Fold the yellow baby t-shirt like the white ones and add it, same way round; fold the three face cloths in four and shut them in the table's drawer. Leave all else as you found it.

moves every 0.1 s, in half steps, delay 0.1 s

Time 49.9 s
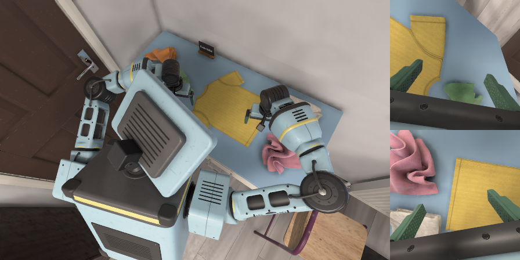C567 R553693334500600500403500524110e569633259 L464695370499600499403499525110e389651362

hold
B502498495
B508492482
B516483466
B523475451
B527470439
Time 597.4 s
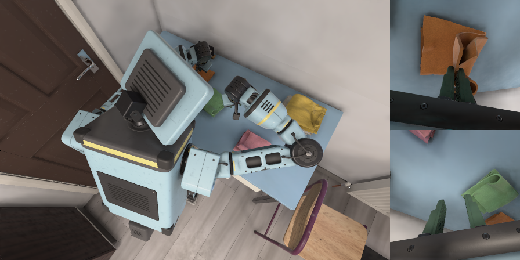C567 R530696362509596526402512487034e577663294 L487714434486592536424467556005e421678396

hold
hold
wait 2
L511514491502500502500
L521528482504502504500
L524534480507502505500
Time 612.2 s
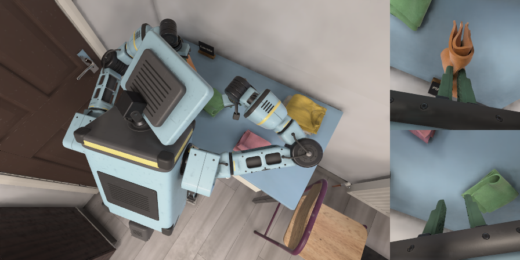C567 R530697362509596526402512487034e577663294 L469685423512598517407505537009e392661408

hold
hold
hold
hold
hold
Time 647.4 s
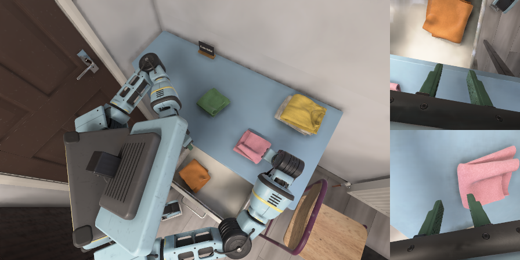C567 R563713300502595532421482559043e515685227 L470717323516598492429517568043e437663399

L522486568
L522488568e450500527
L522492568502502500500e456502522
L522492568502502500503e456500520
L522496566
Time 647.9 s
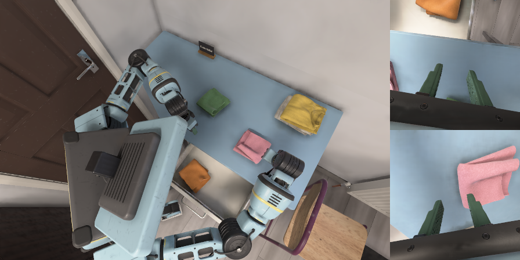C567 R563713300502595532421482559043e515684227 L476713341516598492430517569043e423664407

L522496566
R498498504498500500500 L524498570500502500500
R495502508496500502504 L525500574498502500500
R489504515496498502500 L525502578
R486504521496498502507 L525504582498500500500
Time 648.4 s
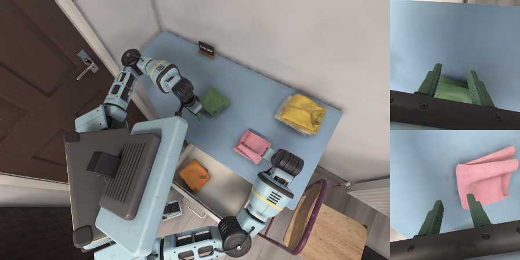C567 R563713301501595530421482559047e515684228 L482713360516598491431518570046e413666411

R484506525494498503500 L527504582498500500500
R484506527 L527506582498500500500
R484508527496498500500 L525506578498500502500e490500503
R486510525494498503504 L525506574
R488510521494498503500 L522506564498500500500
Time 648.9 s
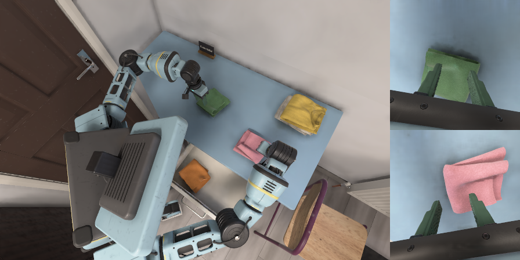C567 R558715308499596526420484558054e513683235 L489714382514598488431519570046e409668413

R491512515496498502500 L517510555
R495510508 L514508541498500500500
R497512506 L512510527
R498514504 L509514515
R498516504 L505518510
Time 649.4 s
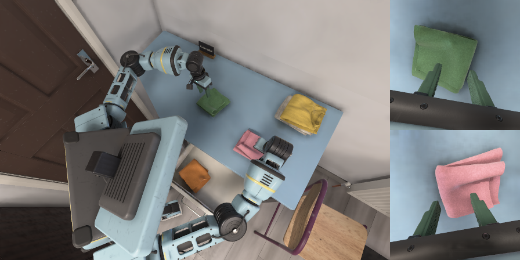C567 R556718311497597524420484557054e512683239 L493717394514598486431520569046e410670413

R500518504 L502522504
R498518504 L502522502
R500512500 L502514500
L500504500
hold
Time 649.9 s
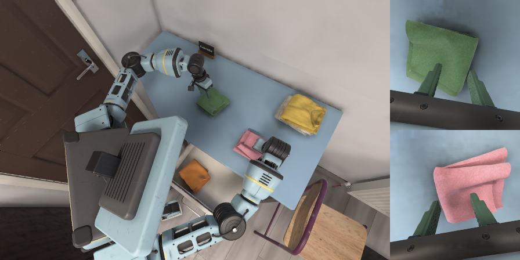C567 R556722312497597524420484557054e512685240 L494721395514598487431519569046e410671413

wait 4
L500498500
hold
hold
hold
R506506495 L496508504
